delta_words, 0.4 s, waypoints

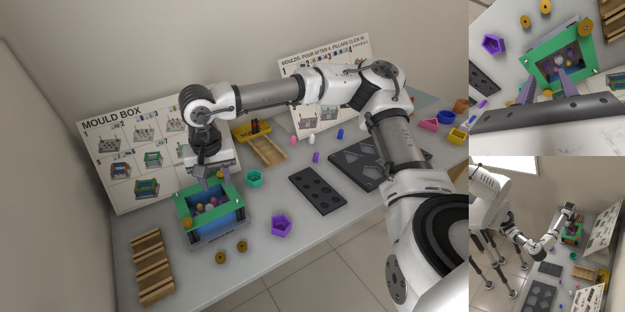R -96 448 394, 0 100 0, -99 0 -17, 45. Base. Camera 597, -7 67 74, 99 11 0

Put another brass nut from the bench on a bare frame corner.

R left 3 up 5 near 75 ccw 52 B500500500
